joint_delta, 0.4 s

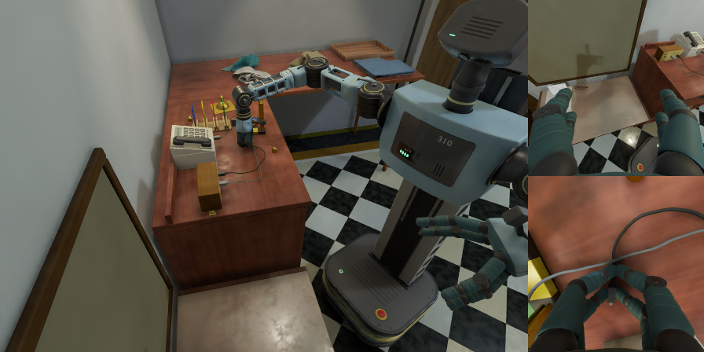R joints 79 97 -90 85 -88 80 119, 353 -600 15, 0 0 -100, 65 76 0, 0, tips 18 -4 131, 19 5 131, -19 5 130, -19 -18 130. L joints 24 59 16 136 -90 85 -78, 429 218 288, 63 -54 -56, -62 -78 6, 112, tips 19 66 131, 19 -66 131, -19 -66 131, -19 66 131. Torso joints 599. Base. Camera 808 277 715, -39 -63 -67, -84 54 -2

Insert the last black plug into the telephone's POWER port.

R515459536503467529436501t500528480i500460465m500462468r500540473 L500500499500500500500500 B500500500
